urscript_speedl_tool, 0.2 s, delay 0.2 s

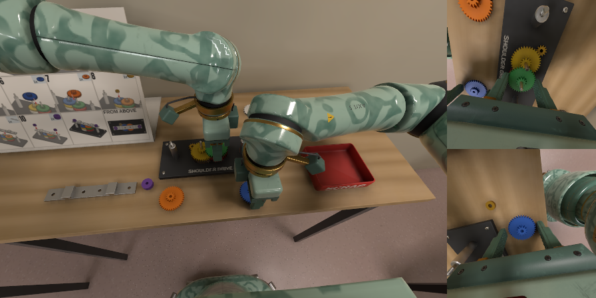R 65 387 160, 0 100 0, 8 0 -100, 63. L -17 357 258, 0 100 1, -10 -1 100, 52. Base. Camera 403, 0 82 57, 100 0 0

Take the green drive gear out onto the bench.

speedl(in_tool([0.000, 0.003, -0.008, 0.00, 0.00, 0.00]), a=5) # right
rq_move(109) # right
speedl(in_tool([0.000, 0.001, -0.077, 0.00, 0.00, 0.00]), a=5) # left
rq_move(156) # left
set_base([0.000, 0.000, 0.00])
